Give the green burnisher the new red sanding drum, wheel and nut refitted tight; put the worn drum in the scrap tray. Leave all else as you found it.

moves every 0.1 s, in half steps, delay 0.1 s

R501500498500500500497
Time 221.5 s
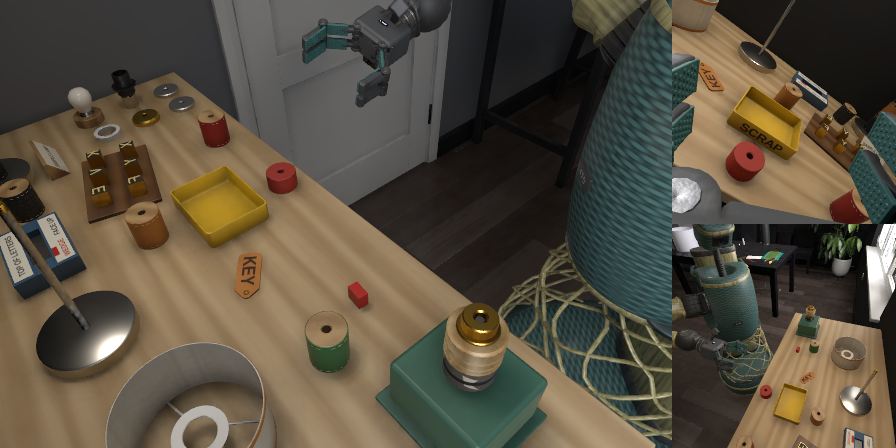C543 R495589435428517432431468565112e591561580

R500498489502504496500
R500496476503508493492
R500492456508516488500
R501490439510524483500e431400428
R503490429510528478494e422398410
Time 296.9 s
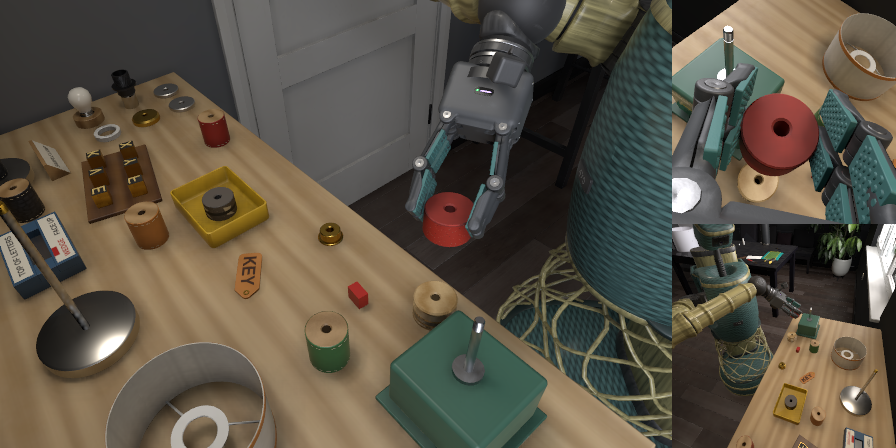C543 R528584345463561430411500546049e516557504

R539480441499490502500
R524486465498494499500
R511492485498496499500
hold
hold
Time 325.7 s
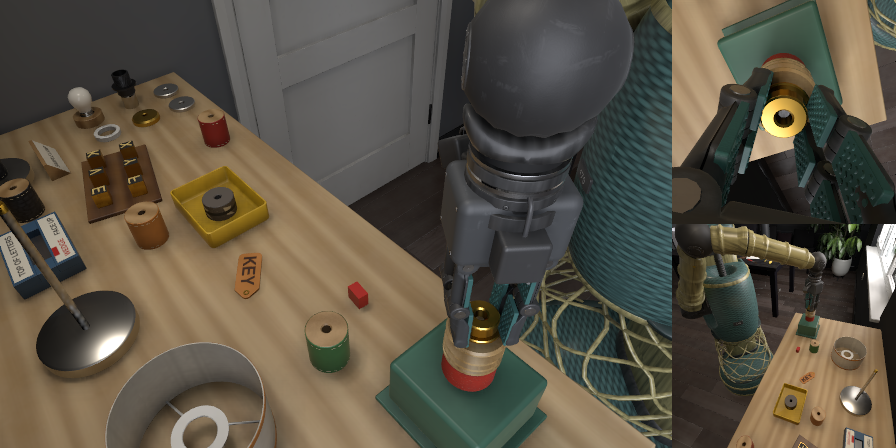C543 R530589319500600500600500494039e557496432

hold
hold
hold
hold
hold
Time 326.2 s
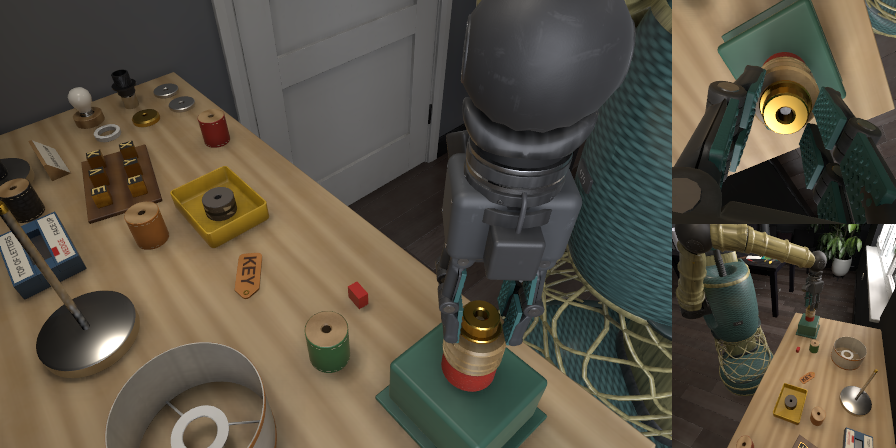C543 R529589319500600500600500493039e558496432

R502502501500454500500
R502502501500408500500
R497502501500392500500
R498500499499390502500
R501500498501390503500
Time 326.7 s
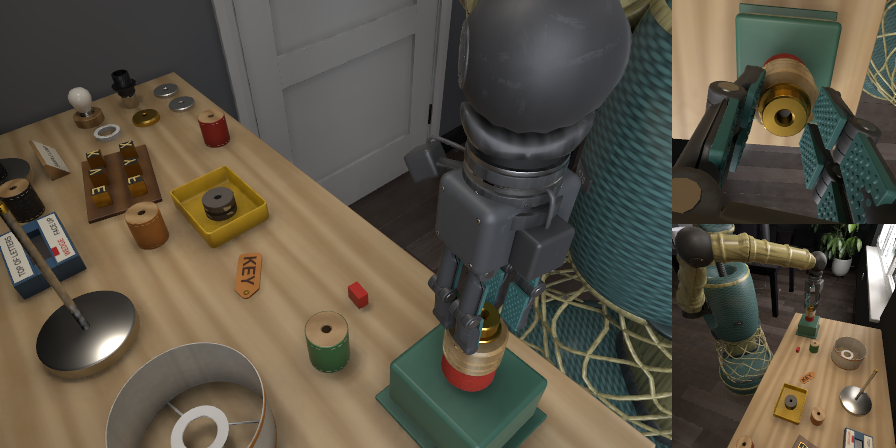C543 R530589319500600500577500564039e544506437

R499502502502390501500
R500502500500390500500
R500502500500392500500
R502502501500392500500
R500502500500390500500
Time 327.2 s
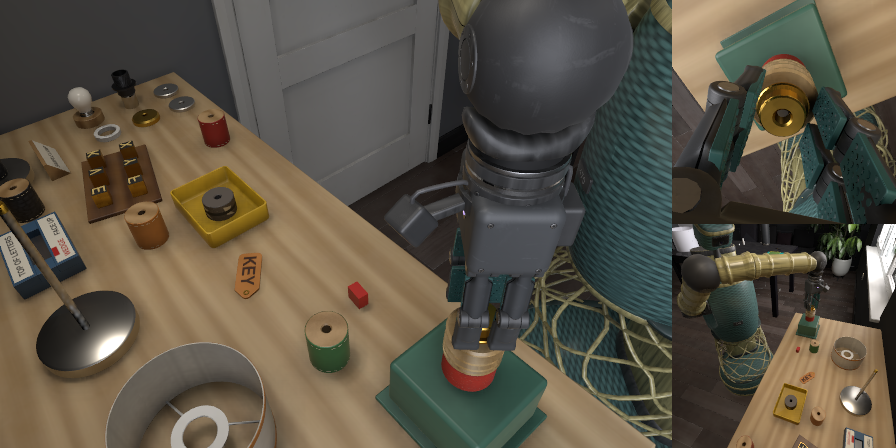C543 R530589319500600500484500599039e529522440

R500502500500390500500
R500502500500390500500
R500500500500390500500
R500500500499390502500
R503502499499392502500
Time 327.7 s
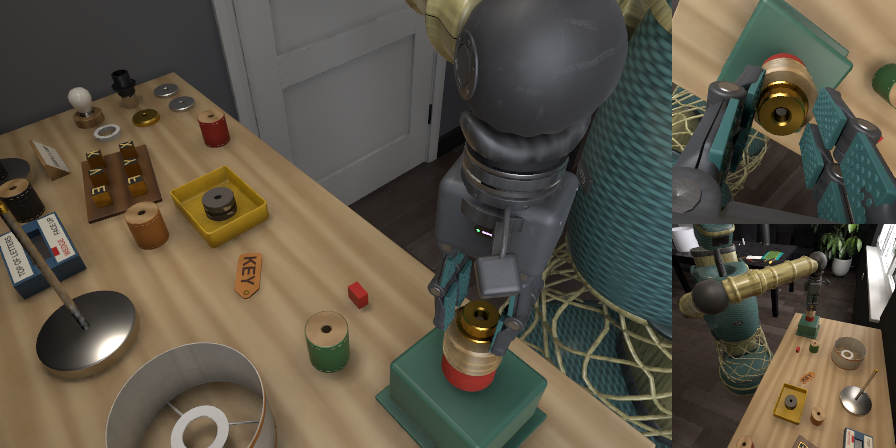C543 R529589319500600500411500545039e521535440

R503502499502394501500
R500500500502396501500
R500500500500396500500e479550493
R500502500500396500500
R500502500500396500500
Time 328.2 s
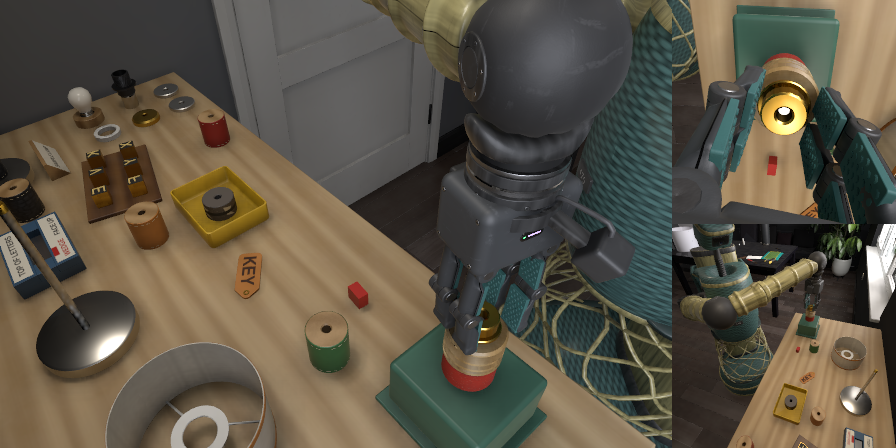C543 R530589319500600500414500449039e515548438

R501500498500396500500
R500500500500396500500
R500500500500396500500
R500500500500396500500e490540489
R502500501500394500500
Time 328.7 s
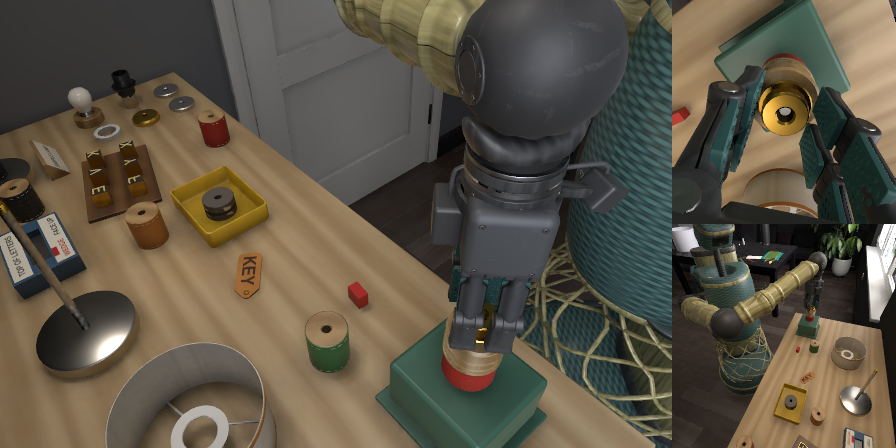C543 R530589319500600500506500400039e511561435

R500502500499394502500
R503500499499394502500
R502500501502396501500
R500502500502412501500e496528489
R498500499500452500500
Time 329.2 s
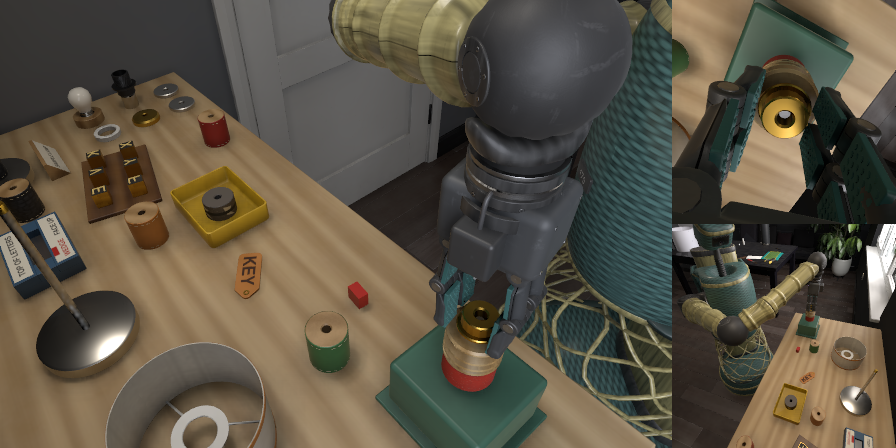C543 R530589319500600500585500447039e509569432

R500500500
hold
R502500501500500500461
R500500500
hold
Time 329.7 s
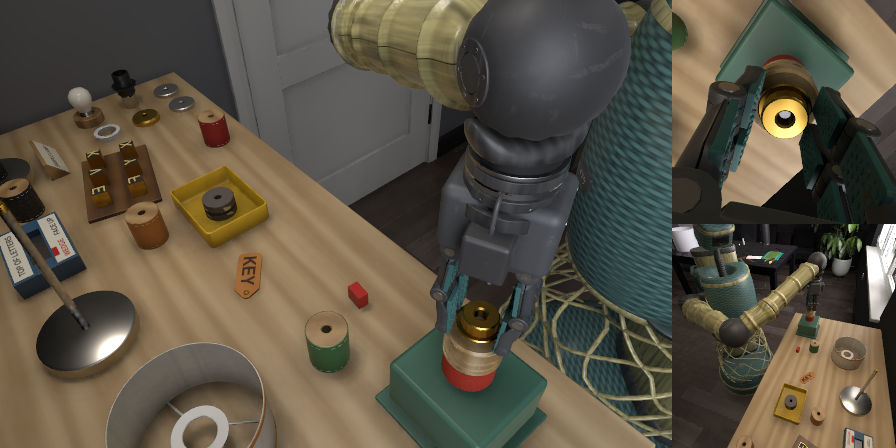C543 R530589319500600500588500453033e509570432

hold
R498500499500518500500
R498500499500558500500
R497500501500592500500
R497500501500604500500
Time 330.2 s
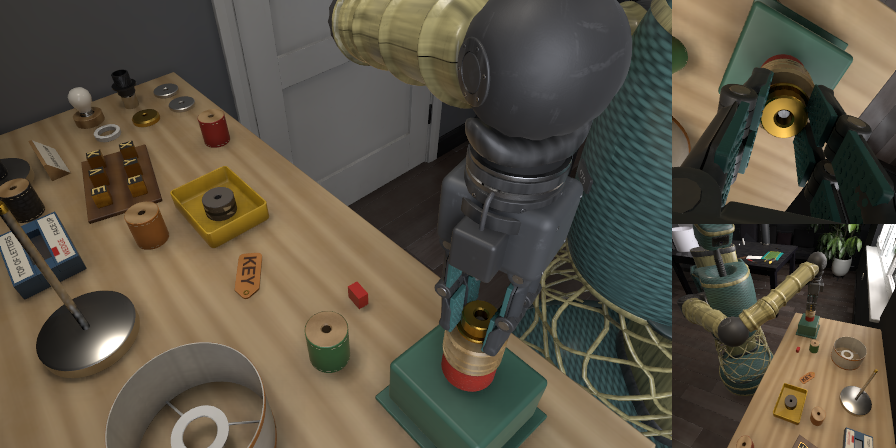C543 R530589319500600500564500423029e509566433

R497500501502606501500e506472507
R497500501502606501500
R497500501500606500500
R497500501500608500500
R497500501502608501500
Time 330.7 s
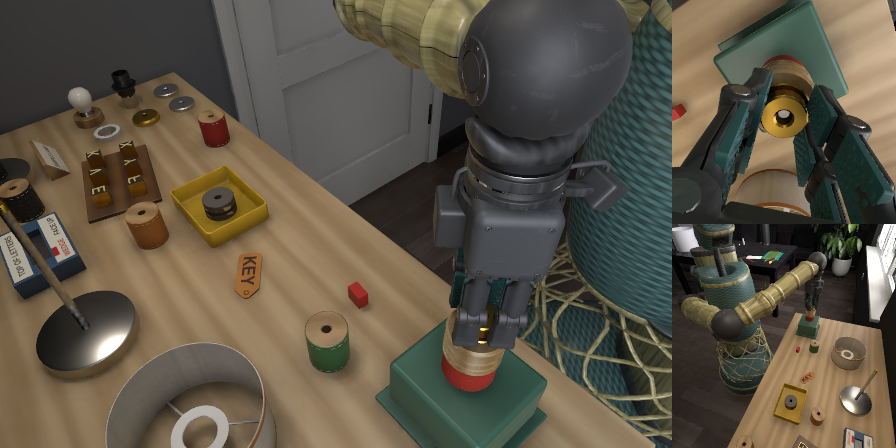C543 R530589319500600500480500402029e511560435

R497500501502608501500
R497500501500608500500e513462510
R497498501500606500500
R497498501503606499500
R499498502503606499500
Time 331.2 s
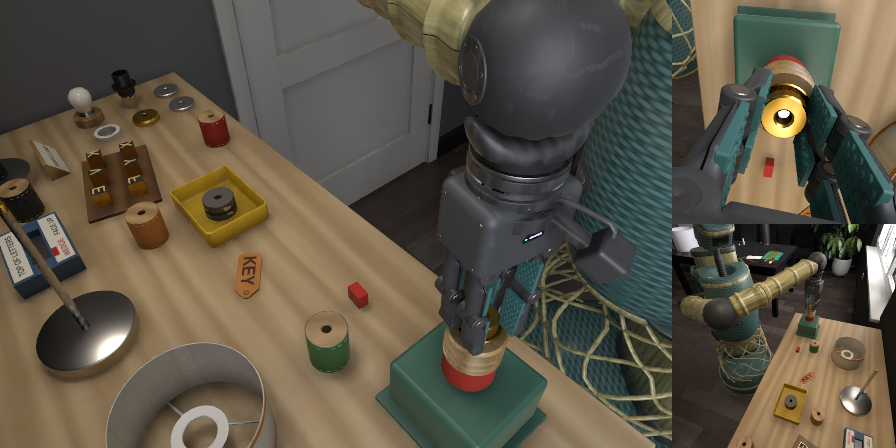C543 R530589319500600500404500473029e515546438

R499498502500608500500e519454506
R499498502500608500500
R499498502501610498500
R499498502501612498500
R499496502501612498500
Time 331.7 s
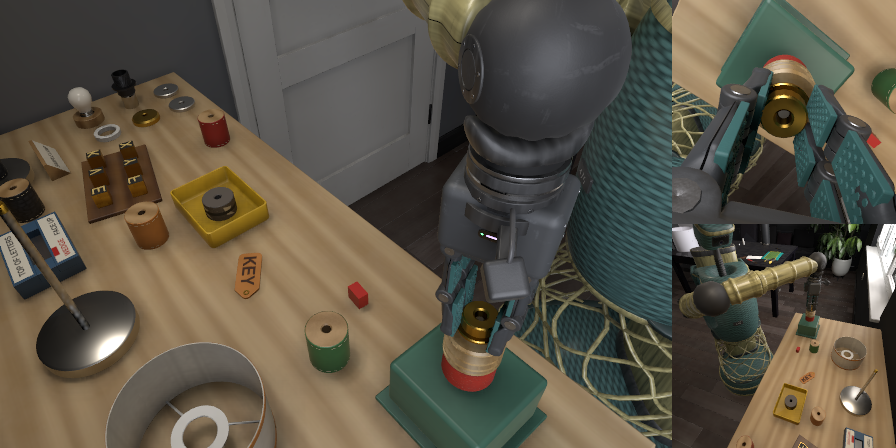C543 R530590319500600500427500568029e522533440

R499496502500612500500
R499496502500612500500
R499496502500612500500
R500496500500612500500
R500496500500612500500
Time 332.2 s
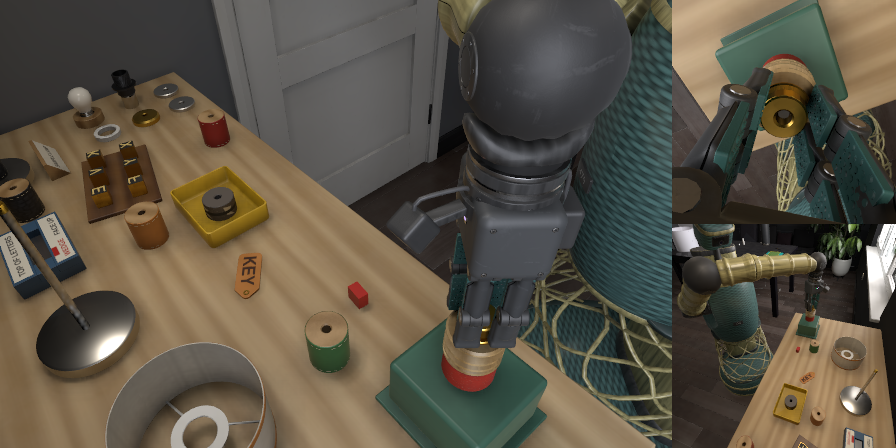C543 R530590319500600500523500597029e533517439

R500494500500610500500e551446490
R500494500500610500500
R500494500500612500500
R500494500500604500500
R500494500500590500500
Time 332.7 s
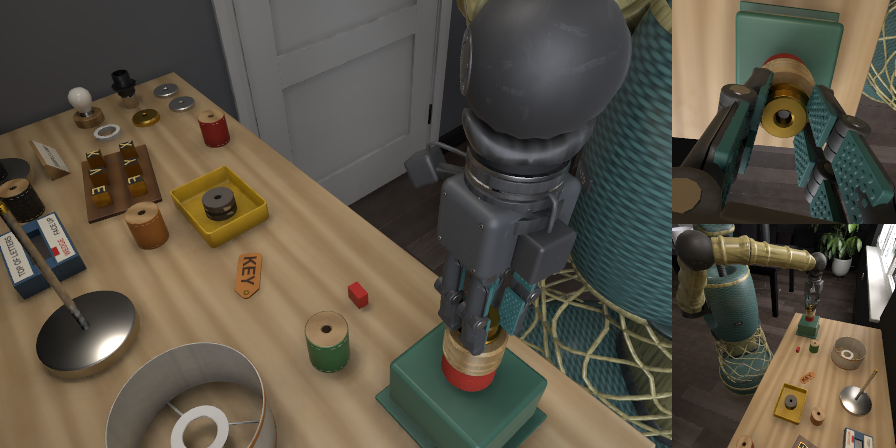C543 R530590319500600500592500539029e545505436

R498492499500578500510e562456473
R498492499500552500500e551468479
Re525486489
hold
R499500502500500500500
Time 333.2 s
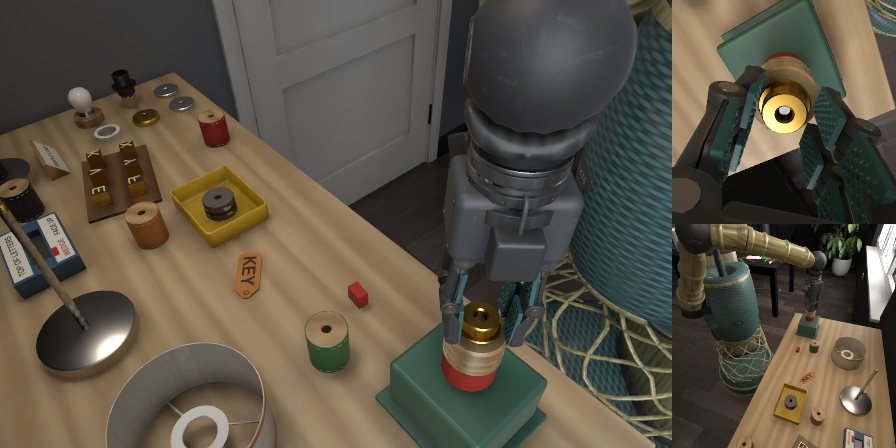C543 R529589319500600500600500492039e558496432

R502500501
hold
hold
R500502500500454500500
R501500498502406501500
